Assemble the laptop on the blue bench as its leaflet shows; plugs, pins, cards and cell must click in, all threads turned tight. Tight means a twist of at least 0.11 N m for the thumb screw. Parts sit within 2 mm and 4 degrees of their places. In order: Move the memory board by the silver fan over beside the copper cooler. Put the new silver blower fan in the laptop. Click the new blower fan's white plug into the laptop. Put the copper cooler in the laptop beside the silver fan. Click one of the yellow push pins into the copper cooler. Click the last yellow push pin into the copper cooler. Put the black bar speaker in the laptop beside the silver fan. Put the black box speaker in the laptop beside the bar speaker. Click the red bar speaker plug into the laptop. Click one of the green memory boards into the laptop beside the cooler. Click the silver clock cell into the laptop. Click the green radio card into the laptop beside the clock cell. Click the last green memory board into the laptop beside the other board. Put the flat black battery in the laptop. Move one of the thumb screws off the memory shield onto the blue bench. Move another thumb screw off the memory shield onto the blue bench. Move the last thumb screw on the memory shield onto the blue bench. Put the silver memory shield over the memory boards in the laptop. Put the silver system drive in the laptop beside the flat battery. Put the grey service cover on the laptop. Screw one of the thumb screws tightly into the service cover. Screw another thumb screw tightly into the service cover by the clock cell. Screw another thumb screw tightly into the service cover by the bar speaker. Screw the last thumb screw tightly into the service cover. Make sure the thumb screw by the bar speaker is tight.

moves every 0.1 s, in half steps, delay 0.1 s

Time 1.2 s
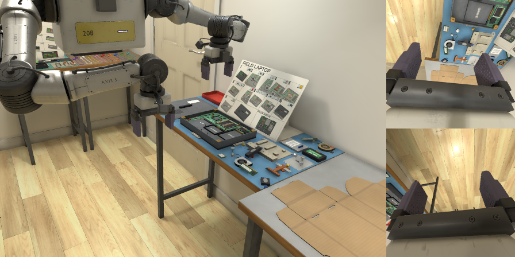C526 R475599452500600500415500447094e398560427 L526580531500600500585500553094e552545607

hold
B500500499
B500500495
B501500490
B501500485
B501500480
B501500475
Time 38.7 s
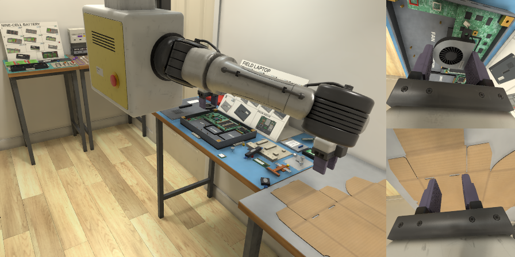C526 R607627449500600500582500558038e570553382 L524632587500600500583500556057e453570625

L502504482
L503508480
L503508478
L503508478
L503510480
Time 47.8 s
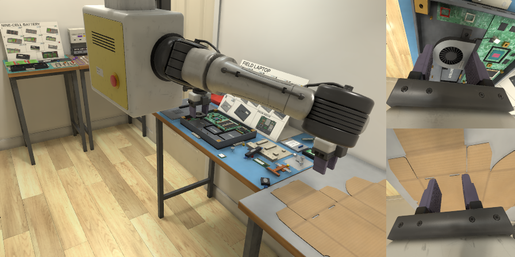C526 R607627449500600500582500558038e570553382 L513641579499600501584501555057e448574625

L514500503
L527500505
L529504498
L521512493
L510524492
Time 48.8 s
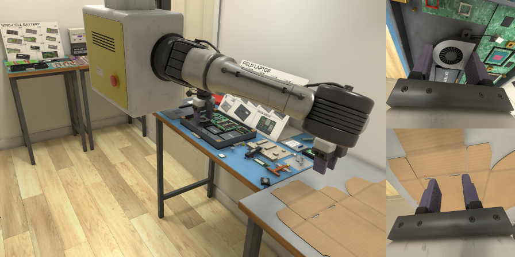C526 R607627449500600500582500558038e570553382 L518646579499600501584501555057e453578622

L500504500501500497500
L500510500e502498499
L499512498
L500510500
L500510500
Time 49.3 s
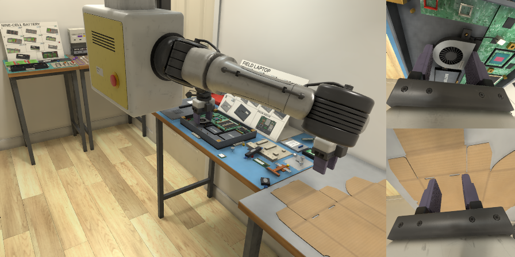C526 R607627449500600500582500558038e570553382 L518648579500600501584500555057e453578622

L500508500
L500506500
hold
hold
hold
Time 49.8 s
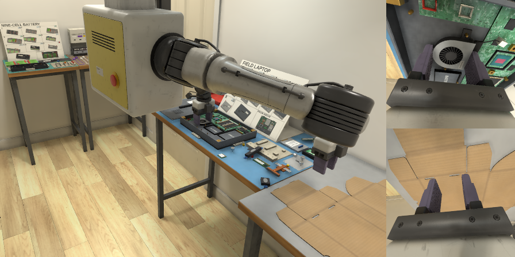C526 R607627449500600500582500558038e570553382 L518649579500600501584500555057e453578622

hold
L500502500502500499490
L500500500502500499510
L500500500500500500509
hold
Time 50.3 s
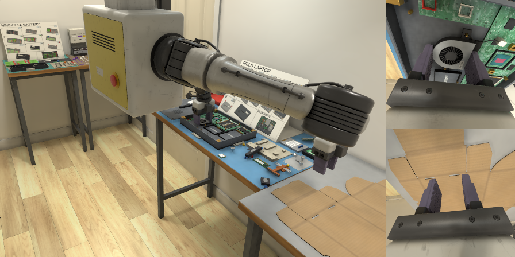C526 R607627449500600500582500558038e570553382 L518649579500600502584499555057e453578622

hold
L500498500
L500484500
L500468500
L500460500
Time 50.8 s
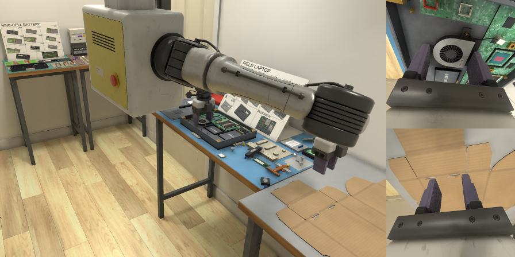C526 R607627449500600500582500558038e570553382 L518647579500600501584499555066e453578622

L500466500
L500480500
hold
hold
L500500500
L501500502500502500460
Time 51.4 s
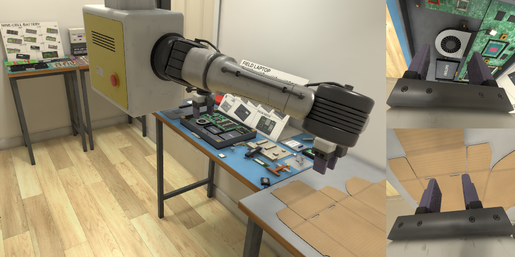C526 R607627449500600500582500558038e570553382 L518641579500600501584499555066e453575623

L510498516492506496460
L520498533484512491460
L528496549476518487500
L532496554472522487500
L530498549474520488460
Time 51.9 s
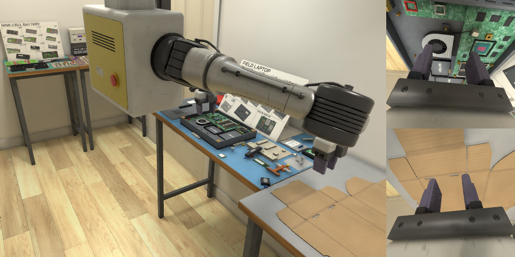C526 R607627449500600500582500558038e570553382 L523640587506599488589500546053e449574625

L523500534482514492468
L510500517490508495500
L504500505
hold
hold
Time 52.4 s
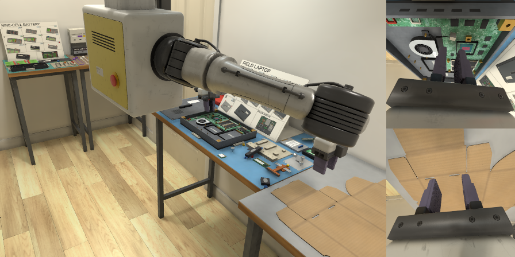C526 R607627449500600500582500558038e570553382 L527640593510596475593500537017e446574625

hold
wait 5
L499516498500498500500
L499530498
L499528498500498500500
L500518500
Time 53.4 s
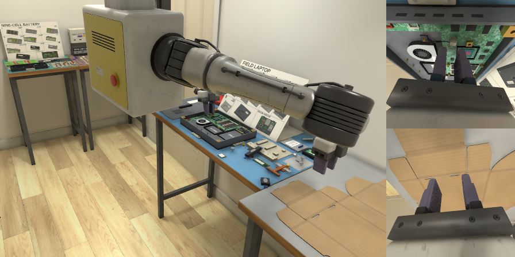C526 R607627449500600500582500558038e570553382 L527644592510596476593500538017e446576625

L501514502
L500512500
L500506500
L500502500
L500500500500500500494
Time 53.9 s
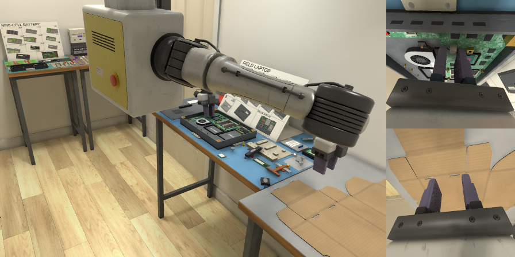C526 R607627449500600500582500558038e570553382 L527647592510597476592500538017e447578624

hold
L500500500
L500500500500500500495
hold
L500500500500500500497
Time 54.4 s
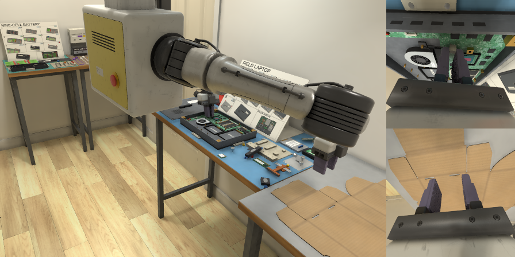C526 R607627449500600500582500558038e570553382 L527647592510597476592500538009e447578624

hold
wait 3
L489490500500496500500e494486506
L478482497500492500500e478484510
L466486495500488500500e467490510
L459496491500484500500
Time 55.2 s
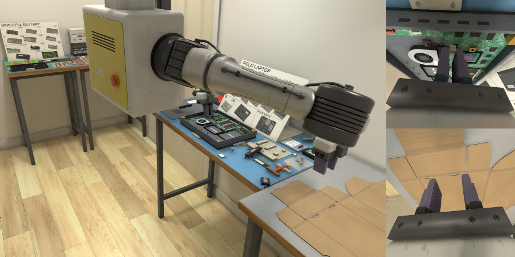C526 R607627449500600500582500558038e570553382 L525645592511597476591500541009e445576625

L454500491500484500500
L455500493500484500500
L464504496500486500500
L475506496500490500500
L488504496
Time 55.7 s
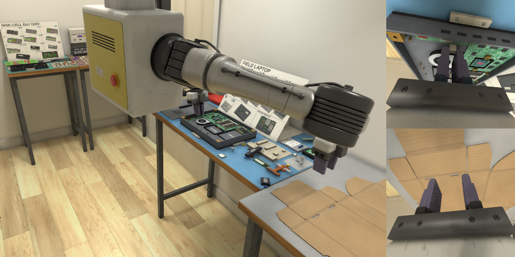C526 R607627449500600500582500558038e570553382 L514645590514597478585500553009e434575627

hold
hold
L501500502
hold
hold
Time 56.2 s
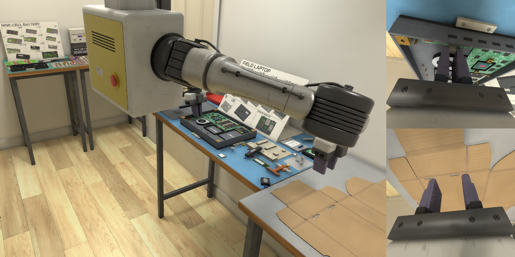C526 R607627449500600500582500558038e570553382 L512646590515597478584500555009e432575627

hold
hold
L500506500
L499510503498500501500
L499512503
L500510500
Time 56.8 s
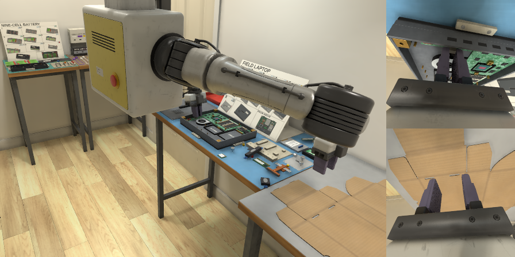C526 R607627449500600500582500558038e570553382 L512647590514596478583500555009e432576626

L500510500
L498510501
L498512501
L498514501
L498514501
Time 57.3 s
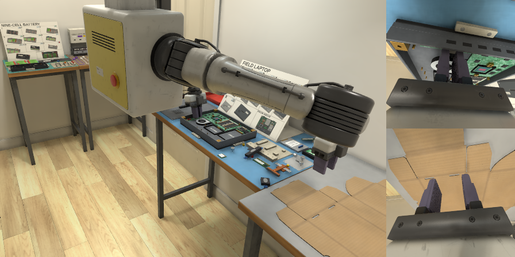C526 R607627449500600500582500558038e570553382 L512648590514596477584500555009e433576626

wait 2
L498506501
L498500501
L498498501
L498496501
L498494501
hold
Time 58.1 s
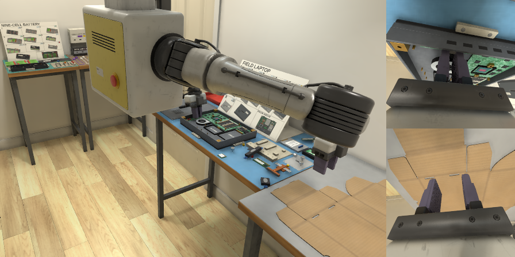C526 R607627449500600500582500558038e570553382 L512648590514596478583500555009e433576626

hold
L498494501500500500506
hold
hold
L501498502
L501492502
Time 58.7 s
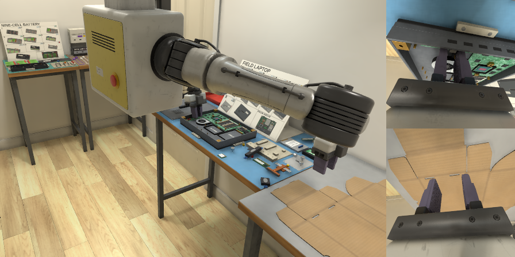C526 R607627449500600500582500558038e570553382 L512647590515596478583500555015e432576626

L500478500
L500466500
L500466500
L500474500
L500488500
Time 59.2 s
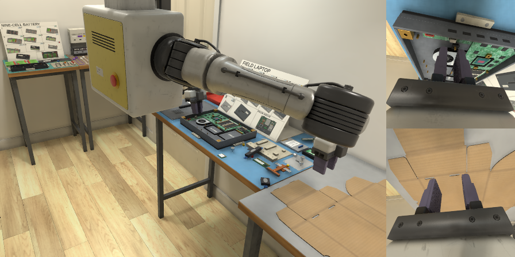C526 R607627449500600500582500558038e570553382 L512641590514596478583500555015e431574627

hold
hold
R491506516500482500485 L498480505
R482510534500462500500 L489460517503500501500
R474516552500444500500 L470460547508500504500e465462510
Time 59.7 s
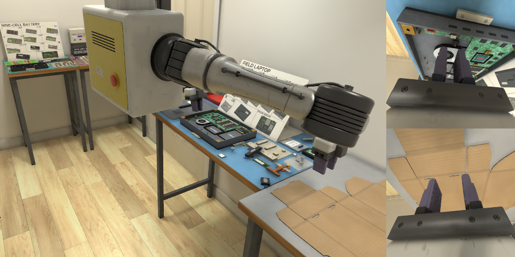C526 R606627450500600500579500562038e570553382 L512639590514596477583500555015e431572628

R468518560500434500500 L450472575511500507500
R464522566500426500500e529516540 L439480592512500509500
R462522567500424500500e531516546 L435484598512500510500
R465520568500424500500e530520549 L436488599514500510500
R465520568500426500500e530524553 L437488597514500510500
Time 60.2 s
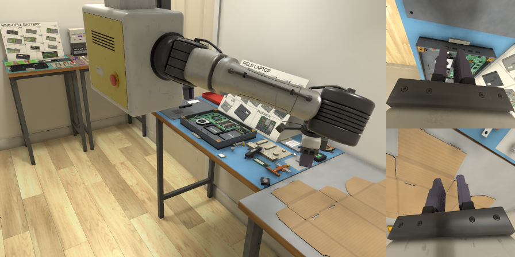C526 R598632466500600500529500596023e577558392 L499631610509599487583500555015e417563629

R464520566500426500500e528522554 L439486590514500510500
R466520565500426500500e527522556 L445488583513500508500
R467526561500432500500e524520555 L456490567511500507500
R472534552500440500500 L468494547508500506500
R482542532501460502500 L483496525
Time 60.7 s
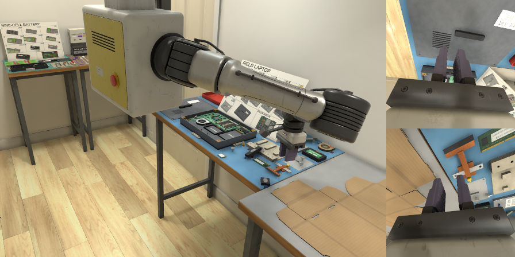C526 R588638483500600500462501593023e585564407 L484628632501600498583500555015e405558628

R491544516501482502500 L494498508
R497530503500494500500
hold
hold
hold
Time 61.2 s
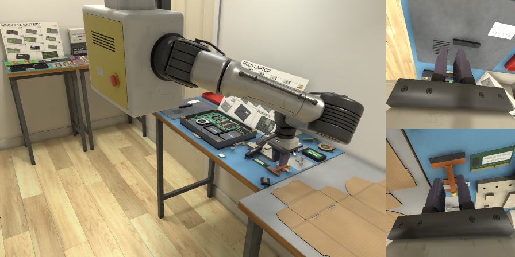C526 R586647488500600500445500583023e586568413 L482627636500600500583500555015e404557627

R500500500
R500504500
R500518500
R501532502
R501530502
R500522500
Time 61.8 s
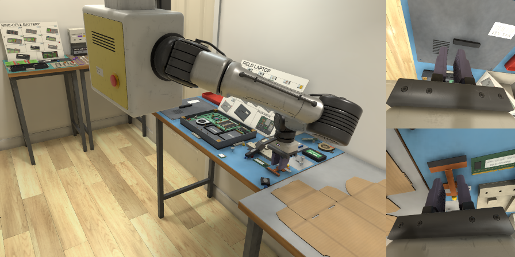C526 R586651488500600500445500584023e586570414 L482627636500600500583500555015e404557627

R502516499
R500514500
R500508500
hold
hold
R500502500500500500495
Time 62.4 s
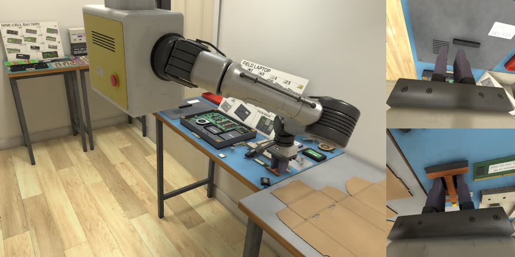C526 R586654488500600500445500583023e586572415 L482627636500600500583500555015e404557627

hold
R500502500500500500495
hold
R500502500500500500495
hold
R500502500500500500495
hold
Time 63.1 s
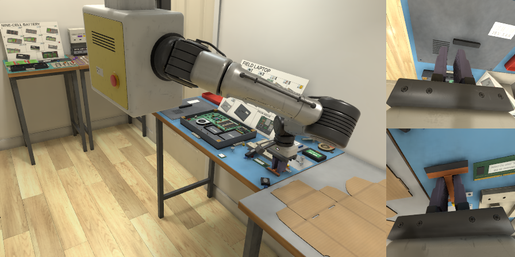C526 R586654488500600500445500583014e586572415 L482627636500600500583500555015e404557627

hold
R499502498500500500497
R499502498500500500497
R499502498500500500497
R500502500500500500497
R500502500500500500497
R500502500500500500497
R500498500500500500497
R498476501500500500497
R494448508500500500497
R484430533500500500497
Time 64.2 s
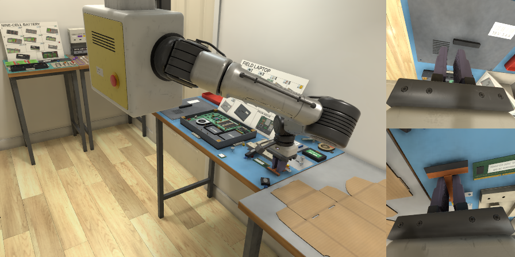C526 R586653488500600500445500583011e586571414 L482627636500600500583500555015e404557627

R468430560500500500504
R451454588e523496577
R443480603e521512605
R441496608
R439500609
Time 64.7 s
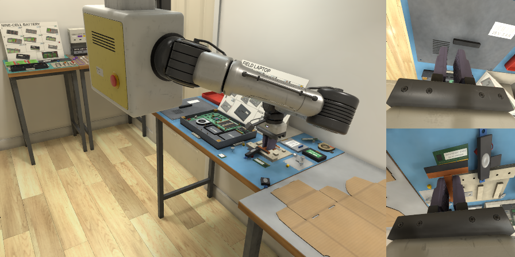C526 R577639506500600500445500583011e590569428 L482627636500600500583500555015e404557627

R439500609 L500502500
R439500609
R441500608
R439500609
R439500609
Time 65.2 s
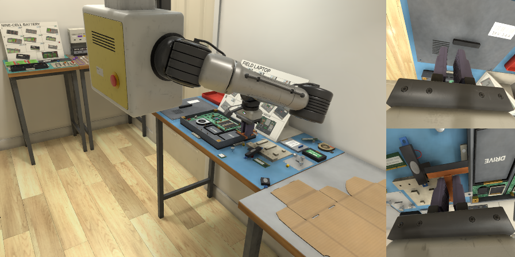C526 R560639535500600500445500583011e588576460 L482627636500600500583500555015e404557627

R441500608
R441498608e452504610
R441498608e445500609
R441500608e436500606
R440502606
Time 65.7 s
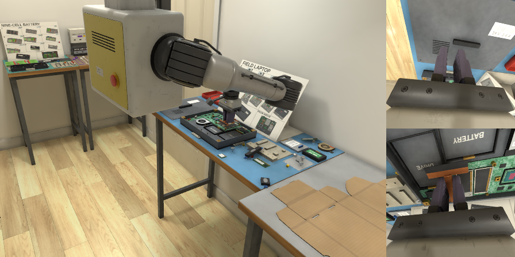C526 R544639564500600500445500584011e576579490 L482627636500600500583500555015e404557627

R444504599
R453512587
R470526558
R486538526
R498530505
